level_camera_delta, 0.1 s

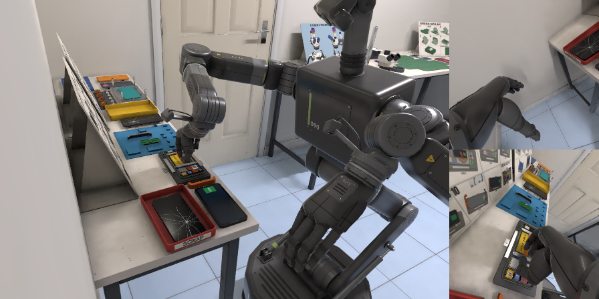R -100 500 811, -11 99 -12, -40 7 91, 5, tips 18 32 106, 18 62 107, 6 43 75, -10 40 66, -22 39 60. L 180 403 402, 0 100 0, 86 0 52, 96, tips 15 12 123, 21 -106 124, 4 -106 125, -13 -107 122, -28 -104 102. Base. Camera 1341, 3 49 87, 100 -6 0

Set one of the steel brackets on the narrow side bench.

R500511504500500500501t500499500i500500500m500500500r500500499l500500500 L500500500500500500500 B500500500
